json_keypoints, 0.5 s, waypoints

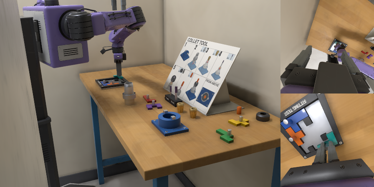R 437 108 912, 0 0 -100, 51 86 0, 12. L 541 240 1272, 0 0 -100, 0 -100 0, 94. Base. Camera -405 -1317 1333, 54 78 -32, 81 -58 -4
{"right": {"points": [436.9, 108.6, 1032.3, 428.5, 94.6, 912.4, 444.7, 121.8, 912.2]}, "left": {"points": [541.1, 239.4, 1392.2, 541.6, 182.6, 1272.1, 541.3, 296.6, 1272.3]}, "base": [0.0, 0.0, 0.000]}

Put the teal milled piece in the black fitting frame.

{"right": {"points": [437.0, 108.3, 1026.8, 431.7, 99.2, 906.8, 442.0, 116.4, 906.7]}, "left": {"points": [540.7, 239.7, 1392.3, 541.2, 182.8, 1272.2, 540.9, 296.8, 1272.3]}}
